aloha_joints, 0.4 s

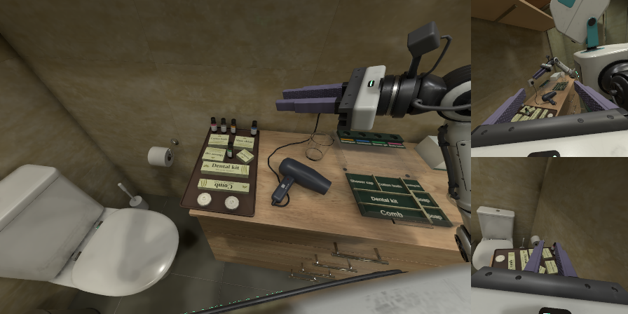R joints 20 51 9 133 -98 67 -13, 473 -187 302, 67 67 -33, 74 -65 18, 30. L joints 1 45 56 126 -35 92 -32, 249 255 383, 18 -98 -7, -98 -18 -9, 128. Torso joints 371. Base. Camera 148 -13 489, 66 -11 -74, -17 -99 0
[0.013, 0.782, 0.978, 2.201, -0.604, 1.613, -0.550, 1.00, 0.349, 0.883, 0.154, 2.320, -1.715, 1.164, -0.223, 0.23, 0.371, 0.000, 0.000, 0.000]

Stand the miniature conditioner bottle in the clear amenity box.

[0.012, 0.779, 0.979, 2.201, -0.604, 1.615, -0.552, 1.00, 0.541, 0.735, -0.255, 2.218, -2.298, 1.244, 0.149, 0.23, 0.372, 0.000, 0.000, 0.000]
